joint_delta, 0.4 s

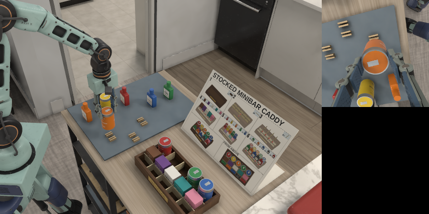R joints -47 10 -6 124 2 46 90, 309 251 1043, 0 1 -100, -77 -64 -1, 49. Torso joints 418. Base. Camera 541 -671 1909, -1 74 -67, 100 4 2

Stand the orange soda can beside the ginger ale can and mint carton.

R591532460411509562372490 B500500500
